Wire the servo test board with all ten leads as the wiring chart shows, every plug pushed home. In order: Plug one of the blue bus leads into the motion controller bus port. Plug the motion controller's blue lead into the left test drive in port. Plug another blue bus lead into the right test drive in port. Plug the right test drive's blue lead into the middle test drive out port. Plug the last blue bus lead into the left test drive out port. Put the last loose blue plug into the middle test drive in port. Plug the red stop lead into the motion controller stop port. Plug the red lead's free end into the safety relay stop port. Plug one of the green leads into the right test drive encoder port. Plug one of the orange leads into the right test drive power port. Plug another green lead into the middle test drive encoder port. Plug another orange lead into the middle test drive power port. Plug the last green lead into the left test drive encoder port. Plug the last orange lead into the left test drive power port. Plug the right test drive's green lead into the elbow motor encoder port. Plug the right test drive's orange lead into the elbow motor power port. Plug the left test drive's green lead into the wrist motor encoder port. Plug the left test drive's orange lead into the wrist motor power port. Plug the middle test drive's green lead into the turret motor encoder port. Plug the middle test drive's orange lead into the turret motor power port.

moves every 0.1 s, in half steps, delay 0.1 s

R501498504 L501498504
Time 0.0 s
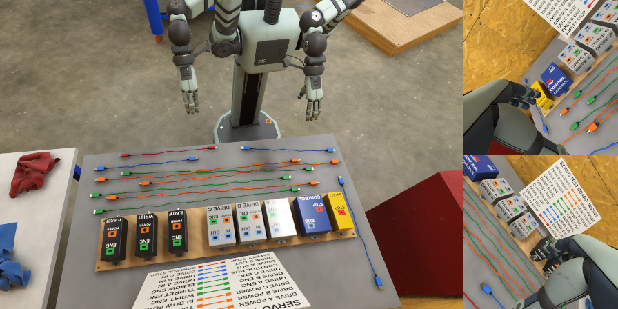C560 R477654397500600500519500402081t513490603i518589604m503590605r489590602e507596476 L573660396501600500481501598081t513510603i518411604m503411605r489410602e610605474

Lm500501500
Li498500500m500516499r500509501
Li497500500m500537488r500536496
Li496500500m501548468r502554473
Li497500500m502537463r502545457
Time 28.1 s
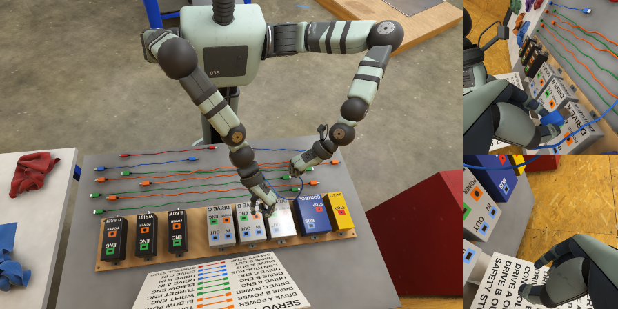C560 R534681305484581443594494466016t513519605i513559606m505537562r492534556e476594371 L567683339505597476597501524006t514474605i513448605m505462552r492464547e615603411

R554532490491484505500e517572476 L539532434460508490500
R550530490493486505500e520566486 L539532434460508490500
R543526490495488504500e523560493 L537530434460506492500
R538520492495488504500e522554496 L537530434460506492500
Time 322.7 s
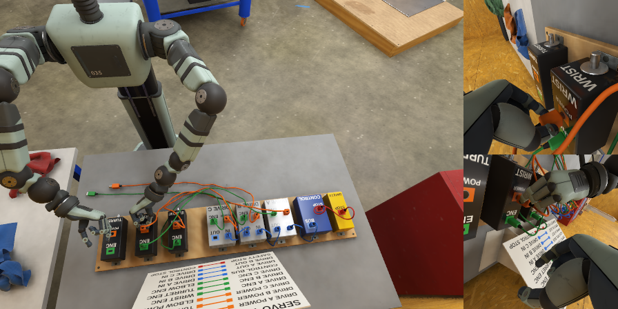C560 R413685286522548415593517534020t512516604i512562605m505536562r492534555e369606359 L435711302509564423599499512004t513473604i513449606m506462553r491464547e494631377

L514522503
L517526504
L519530505
L521534505
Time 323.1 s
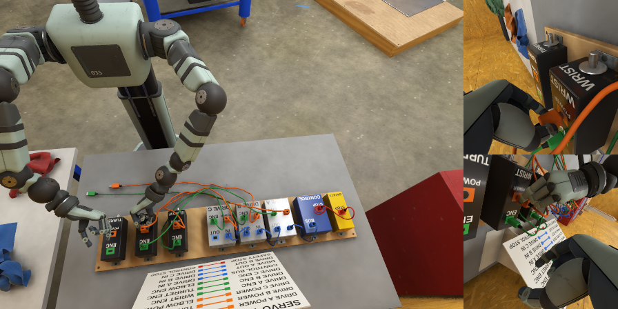C560 R413685286522548415593517534020t512516604i512562605m505536562r492534555e369606359 L435712302509563423599500511004t512472603i513448606m506462552r491464547e494632377

L521538505
L521540505
L520532503
Lt507472485i509542476
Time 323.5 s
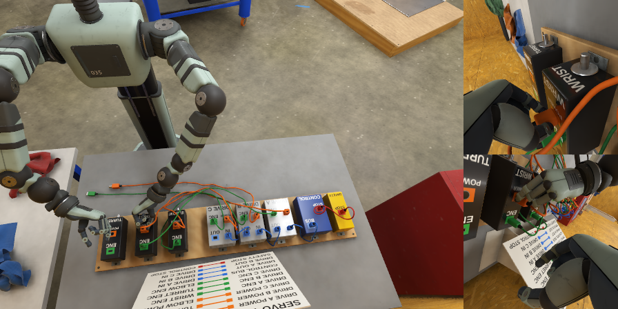C560 R413685286522548415593516534020t512516604i512562605m505536562r492534555e369606359 L436714302509563423599501511002t509467602i512444606m506462552r491464547e494634377

hold
hold
L510516503t507480490i507535484
L501506502t502493497i502513497
L496498500t500501500i500501500
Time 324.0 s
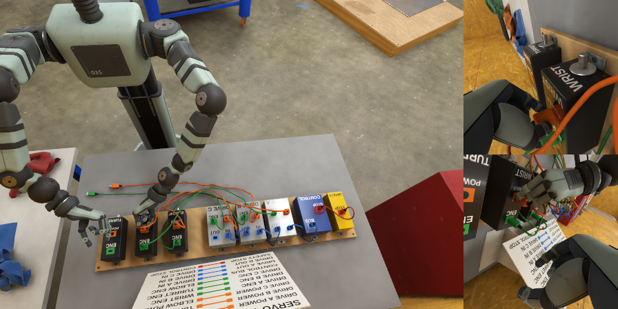C560 R413685286522548415593517534020t512516604i512562605m505536562r492534555e369606359 L436714302509563423599500512001t508466601i512442606m506462552r491464547e494634377

L491490499i500499500
L489488500t500500499i500499500
L489486498i500499500
Lt499500499i500497499
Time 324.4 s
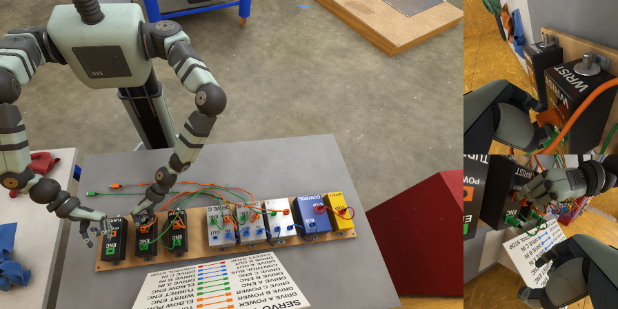C560 R414685286522548415593517534020t512516604i512562605m505536562r492534555e369606359 L436713302511565424599498512006t509470602i512442606m506462552r491464547e493631376

Lt500506500i500495499m500501503r500501502
L494494502t502511501i501495499m500502506r500502505
Lt503512502i500497500m500502506r500502507
Lt503509502i501500500m500501506
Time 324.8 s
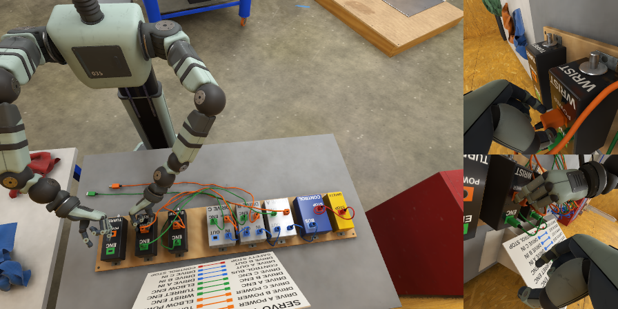C560 R414685286522548415593517534020t512516604i512562605m505536562r492534555e369606360 L435712302510564424599498512014t509477602i512438605m506463555r491465549e493631376

Lt502503502i500501500m499500504r500500504
Lm499499503
hold
Lt500499500
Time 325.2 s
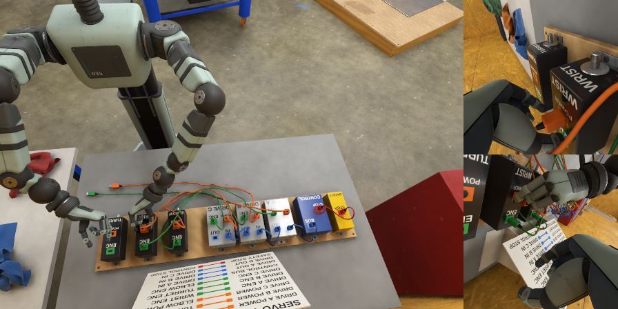C560 R414685286522548415593517534020t512516604i512562605m505536562r492534555e369606360 L434712302510564424599498512021t512484605i513437605m505463562r491466555e493630376

Lm500500501
hold
L500498504
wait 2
L495482521e514494508
L490466540503498501500
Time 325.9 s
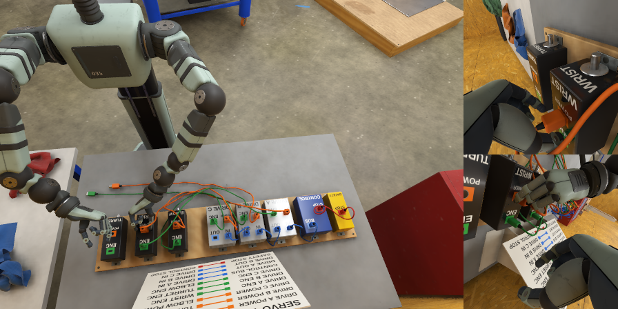C560 R414685286522548415593517534020t512516604i512562605m505536562r492534555e369606360 L435712302510564424599498512021t512484605i513437605m505464562r491466555e493630376

L480458553511490506500
L465462554524480512500
L452474542534470517500
L445490530542464520500t500497500i500502500
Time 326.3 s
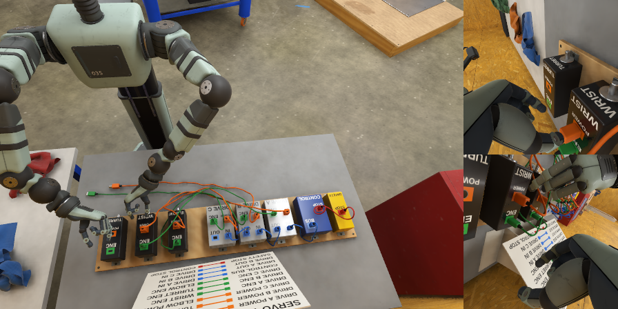C560 R414685286522548415593517534020t512516604i512562605m505536562r492534555e369606359 L431705312513571431598501519021t512484605i513437605m505464562r491466555e496624378

L442496522545460523500t500495499i500504499
L444498521546458525500t502483496i502516496m500500498r500500499e459500477
L445498525547458527500t500499500i500502500m500499500r500500501e465508481
L446502527545460528500t501489498i501511498m500500499r500500499
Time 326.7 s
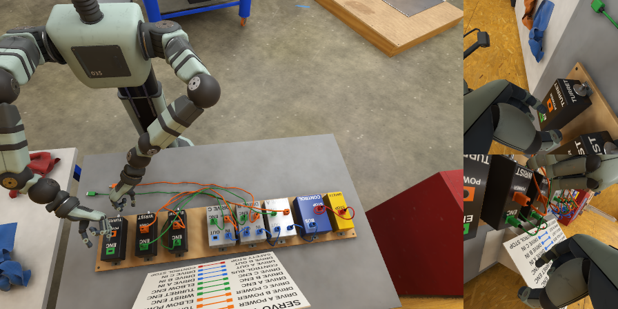C560 R413685286522548415593517534020t512516604i512562605m505536562r492534555e369606359 L419704318514591461588506548012t513478604i513442604m505464562r491466555e488621374

L446506527540460532500t499507502i499494502m500500501r500500501
L444512528539460534500
L445516530536460538500
L443522530533460541500t500504500
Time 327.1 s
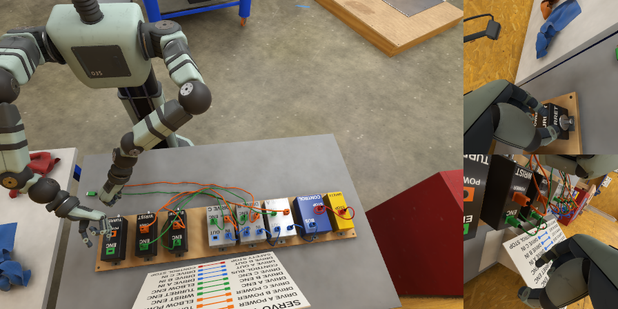C560 R413685286522548415593517534020t512516604i512562605m505536562r492534555e369606360 L407706325499600493568506573010t513477604i513444605m505464562r491466555e483625371

L444528532528460545500
L445532534524458546500
L445534534522458545500e505586513
L445536534520460546500
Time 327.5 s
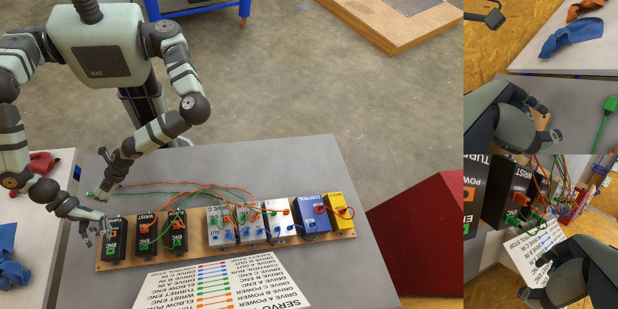C560 R413685286522548415593517534020t512516604i512562605m505536562r492534555e369606359 L394711332467594510541505591015t513480604i513441605m505464562r491466556e482637371

L452544531518460547500
L461550528515462544500
L479554519509470535500
L493552509501480525500
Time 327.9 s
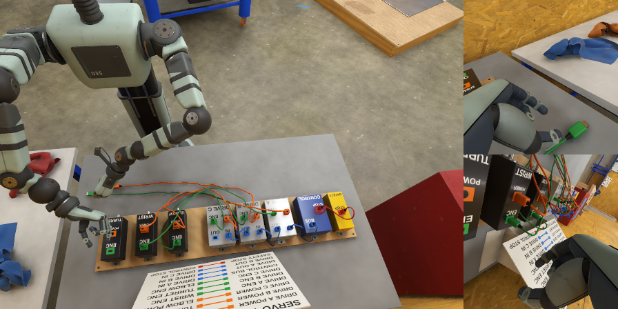C560 R413685286522548415593517534020t512516604i512562605m505536562r492534555e369606360 L383720338435576508512500599016t513481604i513441605m505464562r491466556e482657376

L501532504499488513500
hold
L501500502
L499500503
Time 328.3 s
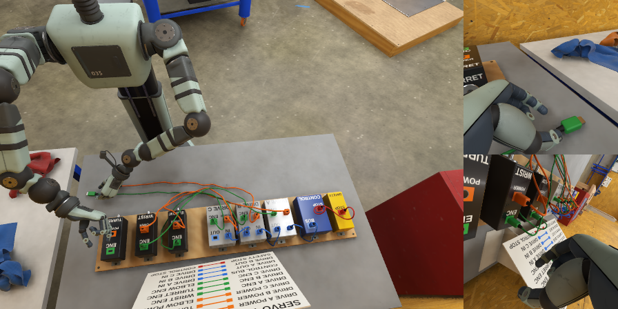C560 R414685286522548415593517534020t512516604i512562605m505536562r492534555e369606359 L382727339426567501502500600016t513481604i513441605m505464562r491466556e481666380

L494500502
L475508503
L456518504
L458526503498500501500
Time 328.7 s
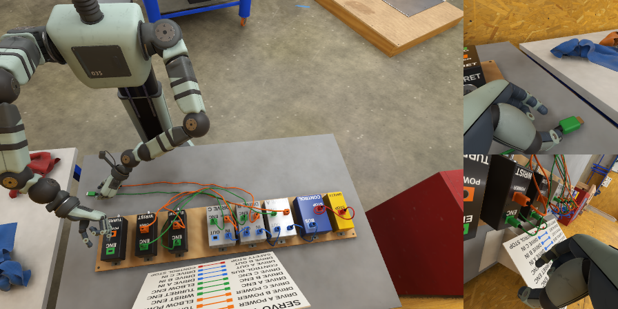C560 R414685286522548415593517534020t512516604i512562605m505536562r492534555e369606359 L380728339426567501502500600016t513481604i513441605m505464562r491466556e479667380

L473528502e467526508
L486518503
hold
hold
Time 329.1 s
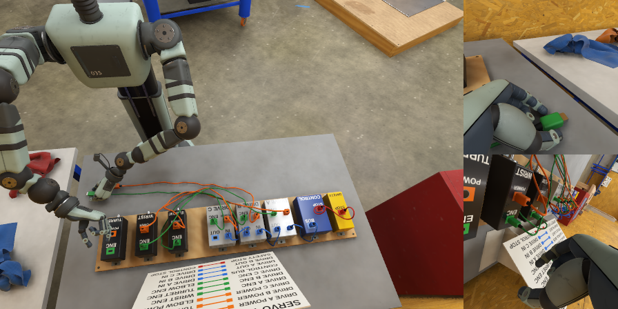C560 R413685286522548415593517534020t512516604i512562605m505536562r492534555e369606359 L373733339425567501502500600015t513481604i513442605m505464562r491466556e472671381

L501502502
hold
L501498502i499499500
L501496502t498499500i499502500
L501496502t499496500i500505500
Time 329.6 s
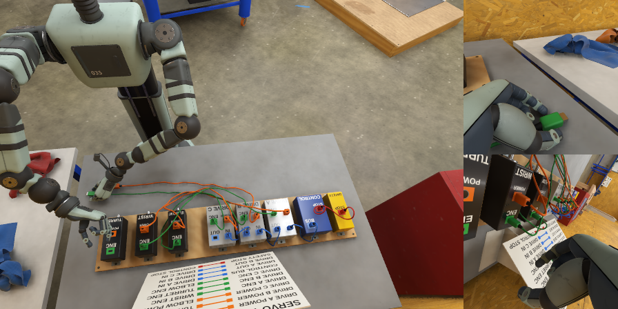C560 R413685286522548415593517534020t512516604i512562605m505536562r492534555e369606359 L373733339426567501502500600015t513480604i513441606m505464562r491466556e472671380

Li500506500
Lt500496500i500506500
Lt500496500i500506500
Li501506500
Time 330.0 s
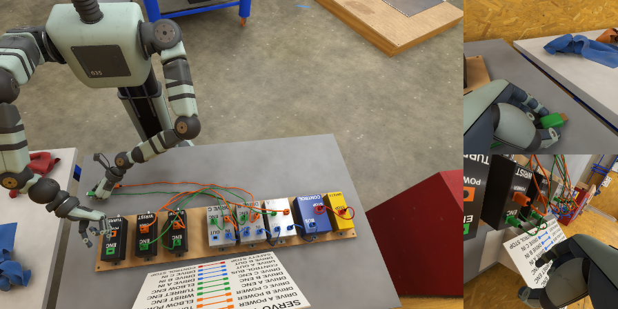C560 R413685286522548415593517534020t512516604i512562605m505536562r492534555e369606359 L373733339426567501502500600009t513477604i513446606m505464562r491466556e472671380

Lt500500499i500503499
Lt500495499i501506498r500500499
Lt501490497i501510496m500500497r500500497
Lt502488497i502511496
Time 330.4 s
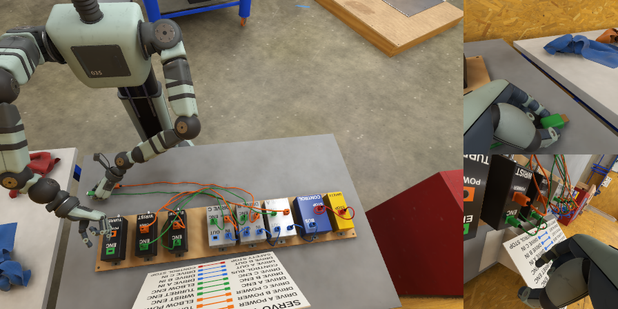C560 R413685286522548415593517534020t512516604i512562605m505536562r492534555e369606359 L373733339426567501502500600008t512477604i513449606m505464562r491466555e472671380

hold
Lt501488497m500500497r500500498
Lr500500498
Lm500500497r500500498
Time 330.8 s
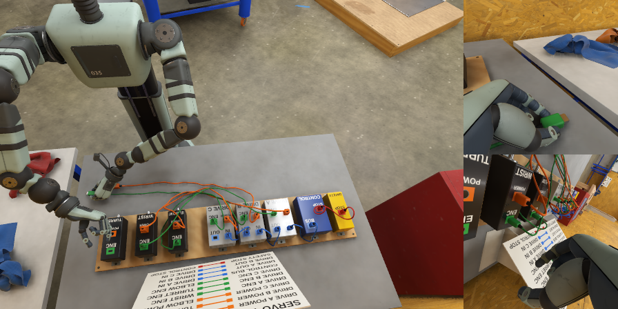C560 R413685286522548415593517534020t512516604i512562605m505536562r492534555e369606359 L373733339426567501502500600007t513476604i513450605m505463559r491466552e472671380

Lr500500498
Lm500500497r500499498
hold
Lm500500498r500499498
hold
Lt502488497m500499498r500499498
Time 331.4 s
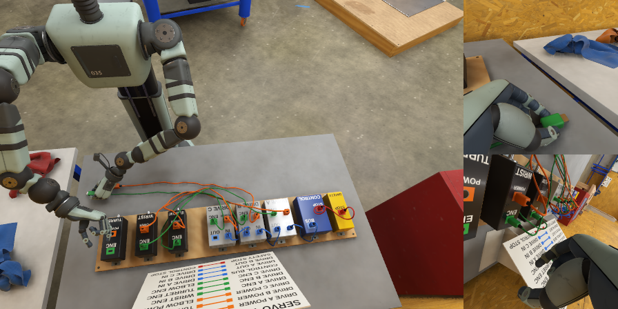C560 R413685286522548415593517534020t512516604i512562605m505536562r492534555e369606359 L373733339426567501502500600006t513476604i513450605m505463554r491465549e472671380

hold
L501494502
L509470501500504496500t501490497
L518446502498510488500
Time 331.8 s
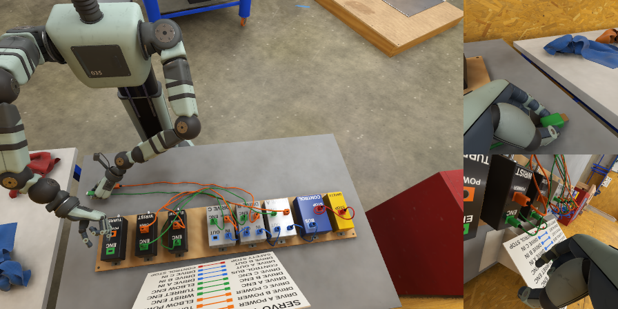C560 R413685286522548415593517534020t512516604i512562605m505536562r492534555e369606359 L373732339426567501502500600007t513475604i513450605m505462553r491464547e472671380

L534432500492524473500
R499498503 L545432500487536460500e535412469
R492498497 L551434500483542455500i501510497e530402471
R484498491 L551442504482544453500e516398475
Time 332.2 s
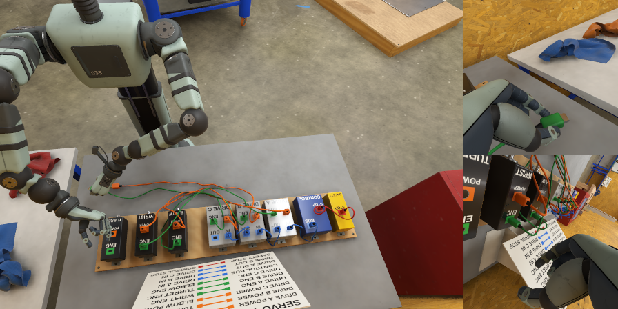C560 R413685286522548415593517534020t512516604i512562605m505536562r492534555e369606359 L382718339443582508522505597007t513475604i513450605m505462552r491464547e479656375

R473498487 L551446500481544451500e505398479
R467498481 L549448494479544450500e496404484
R461500476 L545454478475546452500e491416486
R458500475 L541460461473546457500
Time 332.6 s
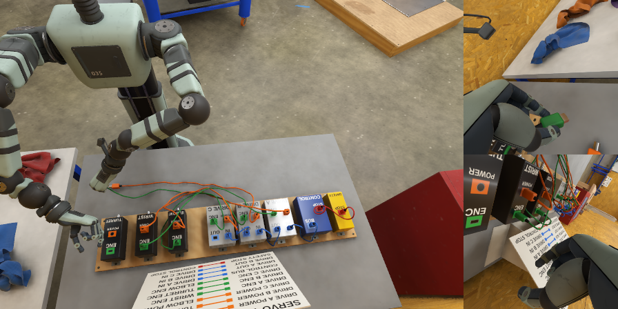C560 R408685282522548415593517534020t512516604i512562605m505536562r492534555e365608358 L394708338478597506554507584007t513475604i513449606m505462552r491464547e482635371

R456498474 L537466439468544461500
R455498472 L532472421463542465500
R455498472 L527480404458542469500
R458500473 L525488392457542472500e476498492
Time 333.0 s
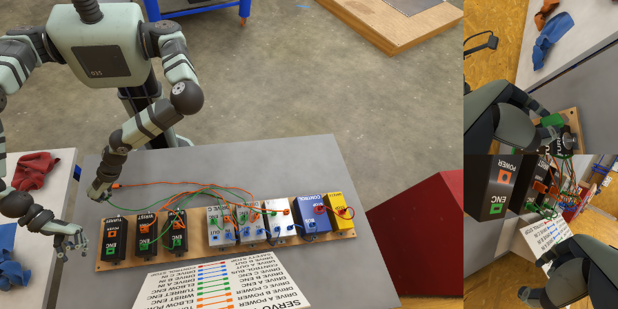C560 R398685275522548415593517534020t512516604i512562605m505536562r492534555e359612355 L402701323505599484579506561007t513475604i513449606m505462552r491464547e478622369

R463498476 L522490384456542474500
R466498479 L522494384457542476500
R473498485 L519500394459540477500
R479498489 L517510406460538479500
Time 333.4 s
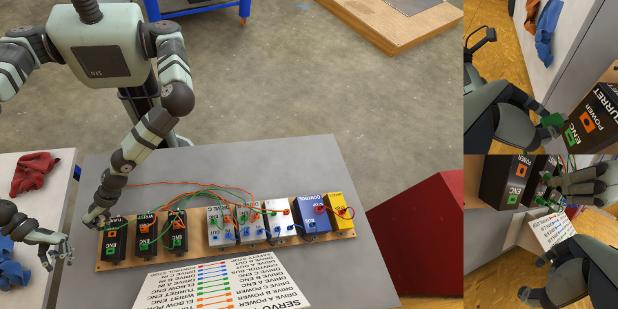C560 R390686270522548415593517534020t512516604i512562605m505536562r492534555e352617354 L407700297513587452595504532007t513475604i513449606m505462552r491464547e472622368

R490498497 L513526439467530487500
L509538473478520493500
L504528494489510498500
hold
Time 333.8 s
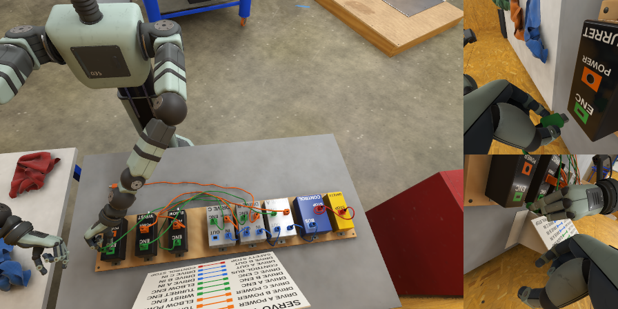C560 R388686268522548415593517534020t512516604i512562605m505536562r492534555e350620353 L409706284509575434599500513007t513475604i513449606m505462552r491464547e466630366

hold
L501498504
hold
hold
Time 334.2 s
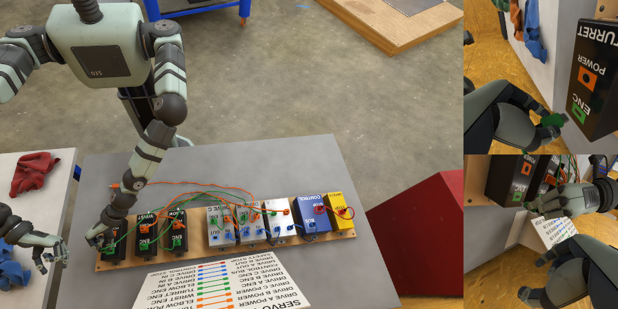C560 R388686268522548415593517534020t512516604i512562605m505536562r492534555e350619353 L409706284508574433599500512007t513475604i513449606m505462552r491464547e466631366

hold
R503498503 L503498503
hold
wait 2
L500510506502500499500
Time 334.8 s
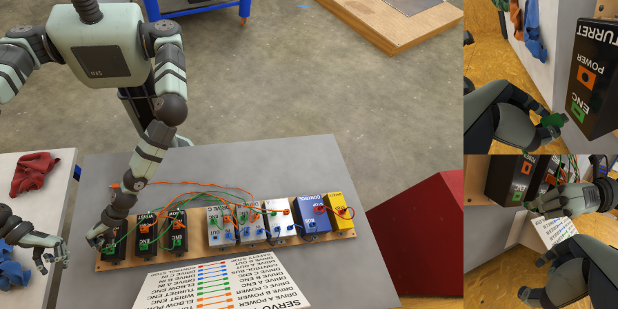C560 R388686268522548415593517534020t512516604i512562605m505536562r492534555e350620353 L409706284508574433599500512007t513475604i513449606m505462552r491464547e466631366

L499520509506502498500
L498516507
hold
L501498504
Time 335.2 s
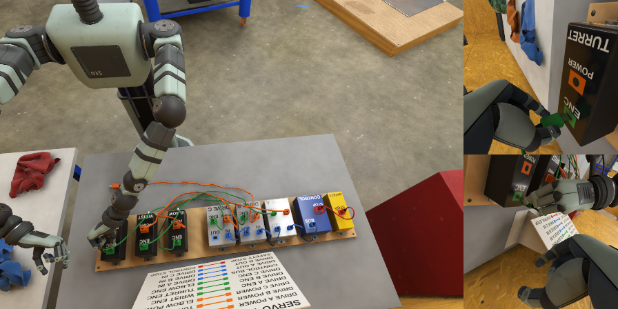C560 R388686268522548415593517534020t512516604i512562605m505536562r492534555e350620353 L409709285508576435599499511007t513475604i513449606m505462552r491464547e465633366

hold
Lt500489497i502511496
L501498504499500498500t500488497i502513496
L501500504497500497500
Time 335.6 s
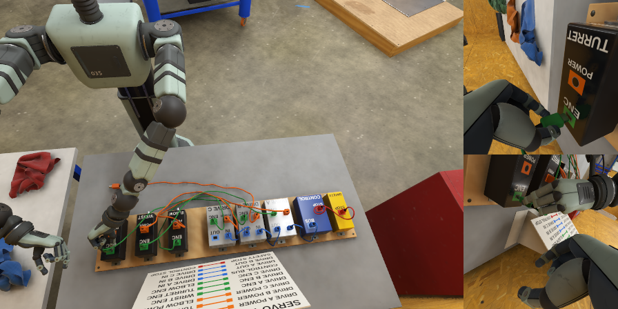C560 R388686268522548415593517534020t512516604i512562605m505536562r492534555e350620353 L409709285508576435599499511007t513475604i513450605m505462552r491464547e465633366

L500502504t500487496
L500506504
L501508504i502513495
L501508504
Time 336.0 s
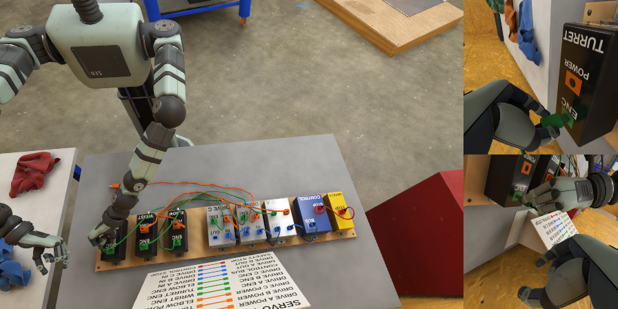C560 R388686268522548415593517534020t512516604i512562605m505536562r492534555e350620353 L409710285509575434599498511006t512475604i513449606m505462552r491464547e465633366

hold
Lt502488496
hold
hold
L508510503t504479492i504521490m500500501r500500501
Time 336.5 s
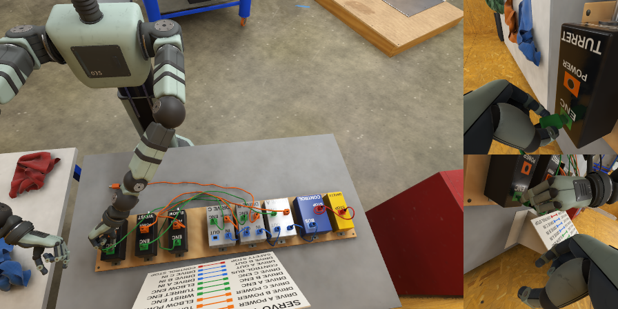C560 R388686268522548415593517534020t512516604i512562605m505536562r492534555e350620353 L409711285509575434599498511006t511475604i513450606m505462552r491464547e465634366

L512514504t506468485i507532482
L515518505t507465482i508534478
L517522504i508535478r500500499
L517522504
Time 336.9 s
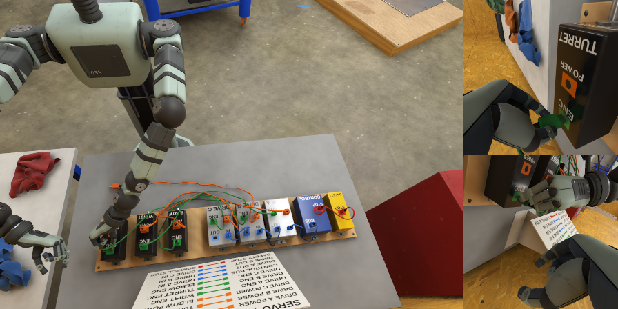C560 R388685269522548415593517534020t512516604i512562605m505536562r492534555e350620353 L409712285508574433599499511004t510473603i513449605m505462553r491464548e465635366

hold
Lt508468483m500500499
hold
hold
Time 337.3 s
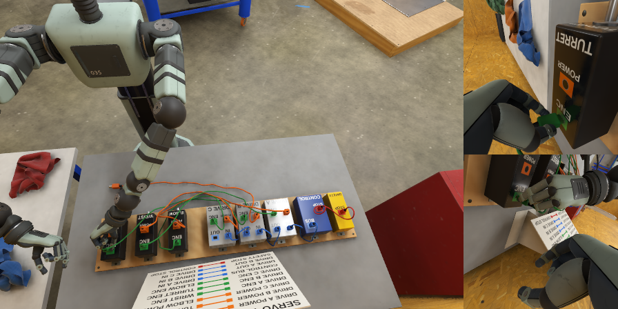C560 R388685269522548415593517534020t512516604i512562605m505536562r492534555e350620353 L409712285508574433599499511004t510472603i513448606m505462553r491464547e465635366

L516516502
L518518502
L522522502
L525528503e505526502
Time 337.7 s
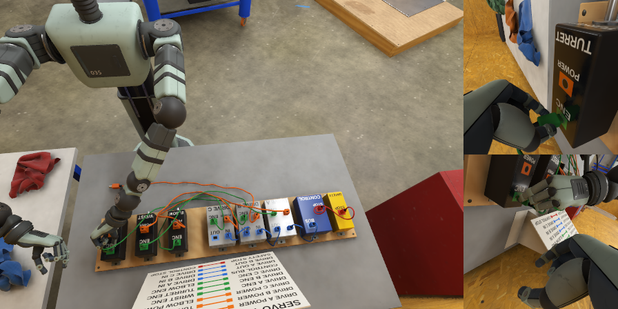C560 R388685269522548415593517534020t512516604i512562605m505536562r492534555e350620353 L409712285508574433599499511004t511471603i513448606m505462552r491464547e465635366

L527534504t508470484
L529538504t506470484i509538477
L527528503
hold
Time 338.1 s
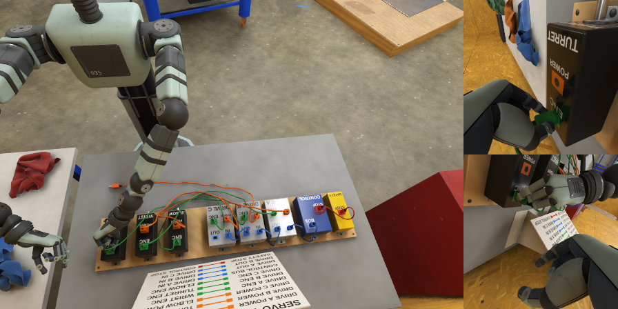C560 R388685269522548415593517534020t512516604i512562605m505536562r492534555e350620353 L411714285507574433599500510002t510467601i512443606m505462552r491464547e467638367

hold
hold
L511516502t506481490i507535485
L503506501t502493497i502513497
L496498501t500501500i500499500
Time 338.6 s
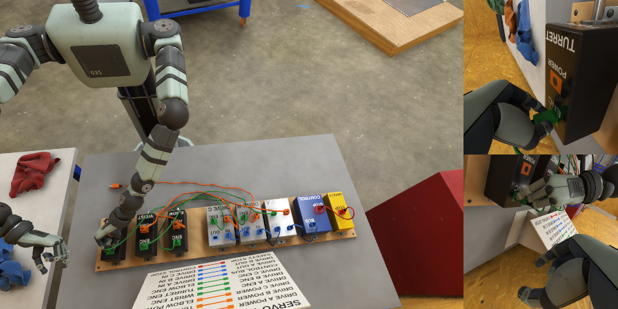C560 R388685269522548415593517534020t512516604i512562605m505536562r492534555e350620353 L411714285508574433599500511001t510466601i512442606m505462552r491464547e467638367

L492492501
L492490501
L490490502t500499500i500499500
L490490502t499500499i500497500
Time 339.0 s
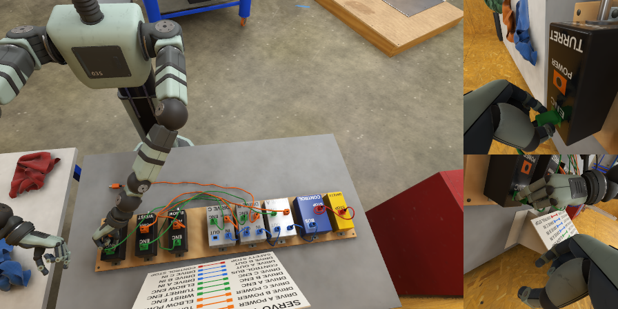C560 R389686268522548415593517534020t512516604i512562605m505536562r492534555e350620353 L410713285509575435599498512005t510470602i512441606m505462552r491464547e466636366

Lt499507500i500495499m500501503r500501502
Lt500511501m500501505r500502505
Lt502512501i501498499r500502507
Lt502510502i501500500m500500505
